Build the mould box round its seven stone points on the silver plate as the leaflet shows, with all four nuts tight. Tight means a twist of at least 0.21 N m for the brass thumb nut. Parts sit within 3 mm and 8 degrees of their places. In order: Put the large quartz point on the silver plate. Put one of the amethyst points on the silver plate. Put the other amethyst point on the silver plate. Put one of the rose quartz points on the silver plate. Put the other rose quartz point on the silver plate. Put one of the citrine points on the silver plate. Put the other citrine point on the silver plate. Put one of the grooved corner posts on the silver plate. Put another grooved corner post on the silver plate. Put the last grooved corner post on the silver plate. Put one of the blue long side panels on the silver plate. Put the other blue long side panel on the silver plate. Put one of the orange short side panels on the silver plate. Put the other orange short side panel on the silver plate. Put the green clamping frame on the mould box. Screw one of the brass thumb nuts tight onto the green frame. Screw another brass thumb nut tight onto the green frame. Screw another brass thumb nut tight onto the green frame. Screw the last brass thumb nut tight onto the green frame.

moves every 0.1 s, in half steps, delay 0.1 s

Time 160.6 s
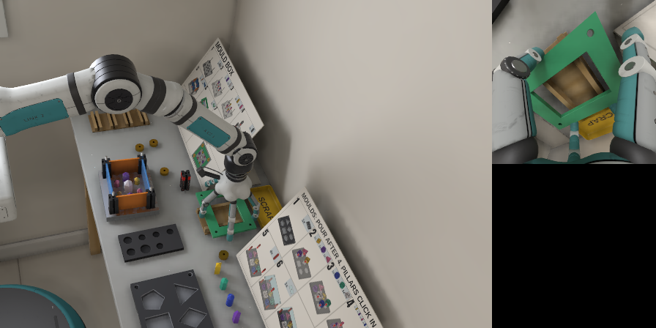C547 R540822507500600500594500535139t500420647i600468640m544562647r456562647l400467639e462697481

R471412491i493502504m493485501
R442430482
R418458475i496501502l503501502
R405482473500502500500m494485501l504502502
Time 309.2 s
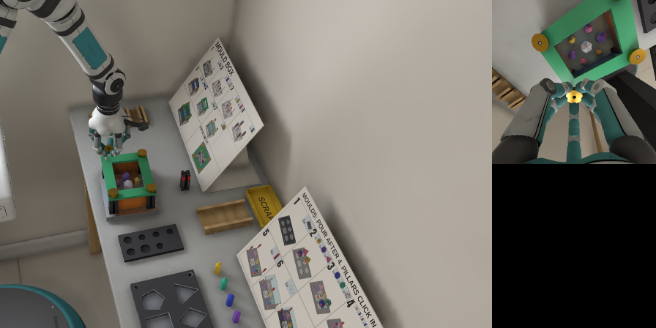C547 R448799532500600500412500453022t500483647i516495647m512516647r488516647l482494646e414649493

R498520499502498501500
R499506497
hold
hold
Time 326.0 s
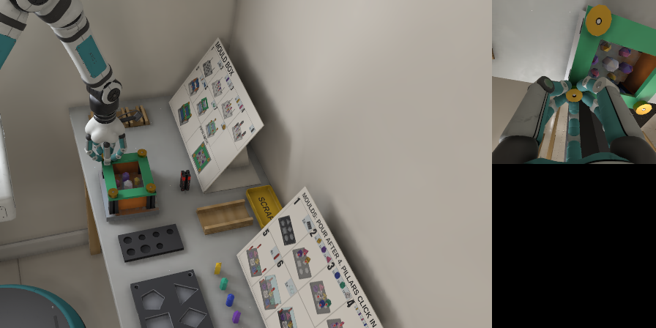C547 R447808532500600500468500405025t500480647i520494647m513517648r489516647l481494647e418654497

R499498497500400500500t500496499i503498499m503504499r498503499l496499499
R499498497500398500500t500495500i504498499r497505499l495499500
R499498497500396500500m501503500r497505500l496499501
R497498496500396500500i502500500r498503500l498499501
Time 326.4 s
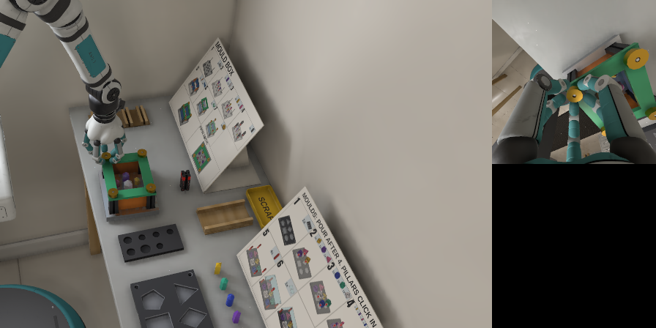C547 R447807532500600500550500413034t500475646i524492646m516520646r486520646l477493646e418654497

R499498497500396500500
R499498497500396500500r500499500
R499498497500398500500
R499498497500398500500
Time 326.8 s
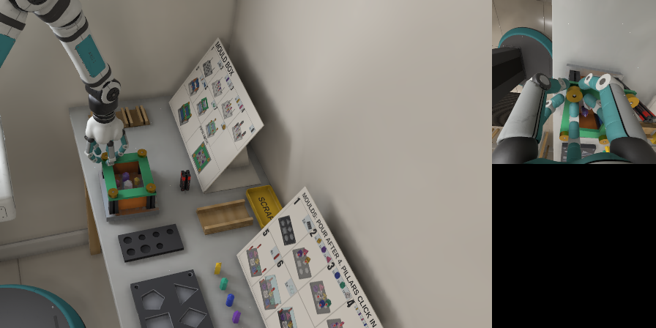C547 R447807532500600500593500464036t500475646i525492646m515521647r485521646l476492646e418654497

R499498497500396500500
R499498497500396500500
R499498497500396500500
R499498497500398500500
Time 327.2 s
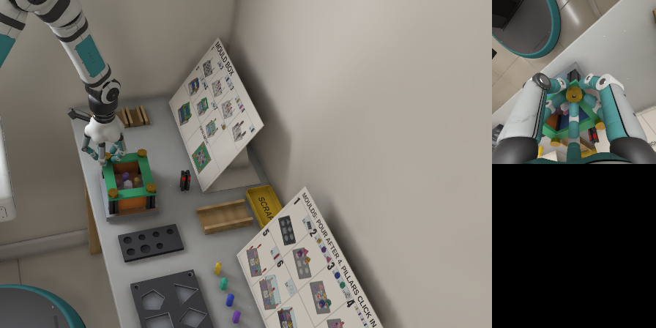C547 R447807532500600500592500540035t500475646i525492646m515521647r485520646l476492646e418654497

R499498497500398500500
R499498497500396500500
R498498499500396500500
R498498499500396500500
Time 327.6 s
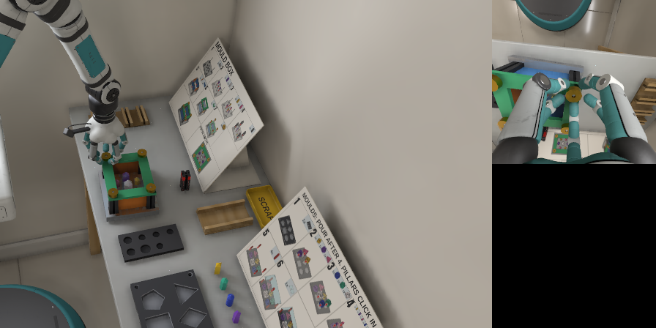C547 R447807532500600500537500593035t500475646i525492646m515521647r485520646l476492646e418654497

R499498497500398500500
R499498497500398500500
R499498497500396500500
R499498497500396500500
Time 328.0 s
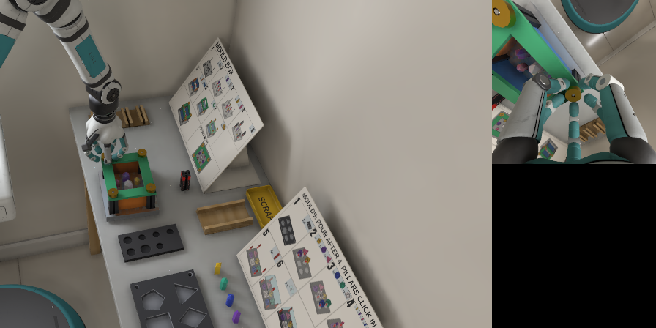C547 R447807532500600500461500592035t500475646i525492646m515521647r485520646l476492646e418654497

R499498497500396500500
R499498497500396500500
R499500497500398500500
R499500497500398500500
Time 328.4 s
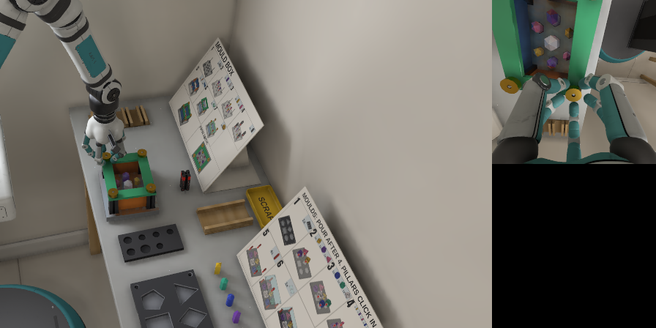C547 R447807532500600500407500538035t500475646i525492646m515521647r485520646l476492646e418654497

R499498497501396498500
R499496497501396498500
R496498498500398500500
R498498499500424500500
